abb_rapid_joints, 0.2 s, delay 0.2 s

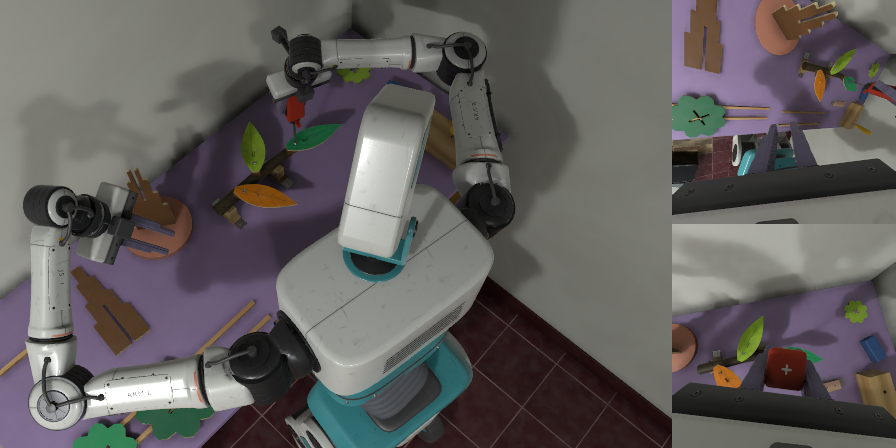R joints 104 35 -95 94 -97 85 -111, 570 -179 226, 34 -7 -94, -18 -98 0, 42. L joints 76 63 -44 104 -61 107 -99, 384 241 312, -9 -50 -86, 52 -76 39, 24. Torso joints 384. Base. Camera -269 353 1422, 38 -31 -87, -60 -80 2
T_ROB_R: MoveAbsJ [104.2,35.5,-95.3,93.7,-97.3,84.9,-111.3], vmax, fine, tool0;
T_ROB_R: g_MoveTo 41.8;
T_ROB_L: MoveAbsJ [75.9,62.5,-43.7,103.6,-60.6,106.7,-98.9], vmax, fine, tool0;
T_ROB_L: g_MoveTo 23.8;
Set_torso [384.0];
Set_base [0.0,0.0,0.0];

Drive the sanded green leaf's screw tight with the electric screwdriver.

T_ROB_R: MoveAbsJ [103.4,35.7,-95.7,93.8,-97.6,84.1,-111.2], vmax, fine, tool0;
T_ROB_R: g_MoveTo 31.6;
T_ROB_L: MoveAbsJ [76.1,62.3,-43.7,103.3,-60.7,106.8,-98.9], vmax, fine, tool0;
